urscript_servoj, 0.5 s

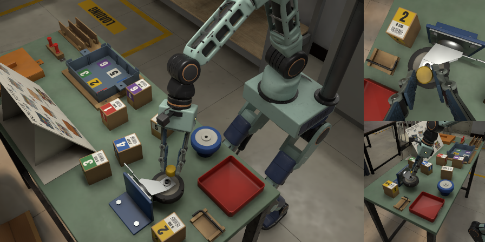R joints 7 16 10 103 18 41 132, 582 83 142, 35 26 -90, 62 -79 1, 30. Torso joints 271. Base. Camera 943 583 1025, -41 -52 -75, -79 61 1
servoj([0.1284, 0.2786, 0.1758, 1.7975, 0.3173, 0.7187, 2.3062])
rq_move(200)
set_torso([0.271])
set_base([0.000, 0.000, 0.0000])

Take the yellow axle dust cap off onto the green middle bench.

servoj([0.1937, 0.1920, 0.1912, 2.0856, 0.4593, 0.5548, 2.1099])
rq_move(216)
set_base([0.000, 0.000, -0.0001])
